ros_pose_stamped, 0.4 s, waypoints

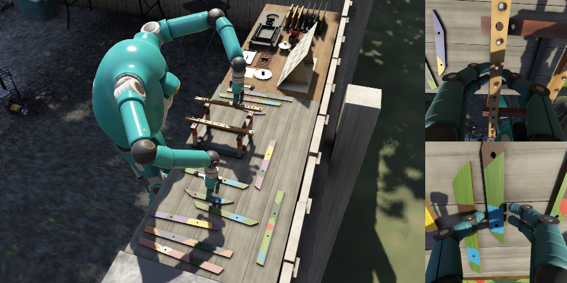R 382 -420 755, 0 1 -100, 24 97 1, 38, tips 0 -28 145, 12 27 147, -12 27 147. L 475 42 913, -1 -1 -100, -26 -97 1, 13, tips 0 16 145, 12 -15 146, -12 -15 146. Base. Camera 504 -1520 2134, -7 72 -69, 100 8 -2
right_pose: {position: {x: 0.3820, y: -0.4201, z: 0.7547}, orientation: {x: -0.119, y: -0.993, z: -0.005, w: 0.000}}
right_gripper: {position: 0.0382}
right_thumb: {thumb_x: 0.0000, thumb_y: -0.0280, thumb_z: 0.1451}
right_index: {index_x: 0.0115, index_y: 0.0274, index_z: 0.1465}
right_middle: {middle_x: -0.0115, middle_y: 0.0271, middle_z: 0.1468}
left_pose: {position: {x: 0.4751, y: 0.0420, z: 0.9128}, orientation: {x: 0.991, y: -0.132, z: -0.003, w: 0.004}}
left_gripper: {position: 0.0134}
left_thumb: {thumb_x: 0.0000, thumb_y: 0.0157, thumb_z: 0.1450}
left_index: {index_x: 0.0115, index_y: -0.0147, index_z: 0.1456}
left_middle: {middle_x: -0.0115, middle_y: -0.0148, middle_z: 0.1463}
base: {forward: 0.0000, left: 0.0000, turn_left: 0.000}

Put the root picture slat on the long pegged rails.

right_pose: {position: {x: 0.3822, y: -0.4197, z: 0.7555}, orientation: {x: -0.119, y: -0.993, z: -0.004, w: 0.000}}
right_gripper: {position: 0.0384}
right_thumb: {thumb_x: 0.0000, thumb_y: -0.0275, thumb_z: 0.1451}
right_index: {index_x: 0.0115, index_y: 0.0270, index_z: 0.1464}
left_pose: {position: {x: 0.4752, y: 0.0401, z: 0.9099}, orientation: {x: 0.991, y: -0.132, z: -0.002, w: 0.005}}
left_gripper: {position: 0.0002}
left_thumb: {thumb_x: 0.0000, thumb_y: -0.0138, thumb_z: 0.1296}
left_index: {index_x: 0.0115, index_y: 0.0098, index_z: 0.1330}
left_middle: {middle_x: -0.0115, middle_y: 0.0116, middle_z: 0.1334}
base: {forward: 0.0000, left: -0.0001, turn_left: 0.000}
